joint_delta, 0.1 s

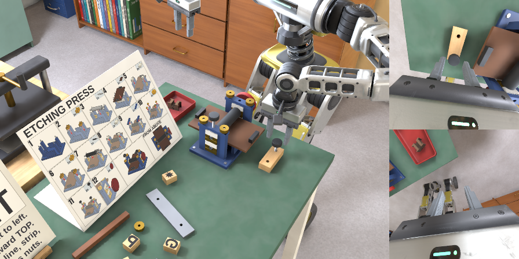R joints 132 66 -116 133 -69 89 -116, 304 -235 1042, 0 0 -100, 0 -100 0, 48. L joints 96 63 -104 126 -93 81 -103, 351 235 918, 0 0 -100, 25 -97 0, 42. Torso joints 407. Base. Camera 1111 743 1761, -48 -55 -68, -75 66 0

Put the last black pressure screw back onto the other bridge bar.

L478498490496473481502500 B500500500
